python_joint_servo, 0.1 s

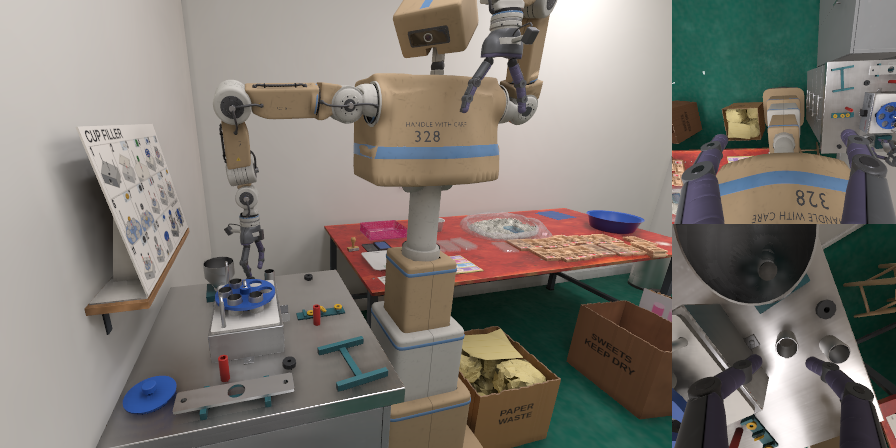R joints -6 96 -103 105 20 -8 -64, -48 -556 960, 1 2 -100, -86 51 0, 50, tips 0 -33 146, 0 33 147. L joints 160 -13 -118 81 -44 73 -71, 283 -15 1440, 0 0 -100, 0 -100 0, 126, tips 0 75 146, 0 -74 147. Torso joints 740. Base. Camera 941 -549 1409, -92 24 -30, 25 97 0
right.servo_j([-0.108, 1.670, -1.802, 1.835, 0.352, -0.137, -1.115])
right.gripper.move(0.050)
right.move_thumb(0.000, -0.033, 0.146)
right.move_index(0.000, 0.033, 0.147)
left.servo_j([2.792, -0.231, -2.059, 1.417, -0.771, 1.279, -1.234])
left.gripper.move(0.126)
left.move_thumb(0.000, 0.075, 0.146)
left.move_index(0.000, -0.074, 0.147)
torso.move(0.740)
base.move(0.000, 0.000, 0.000)

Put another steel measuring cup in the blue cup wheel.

right.servo_j([-0.113, 1.654, -1.808, 1.835, 0.358, -0.166, -1.121])
right.move_thumb(0.000, -0.034, 0.146)
left.servo_j([2.791, -0.232, -2.060, 1.416, -0.771, 1.280, -1.234])
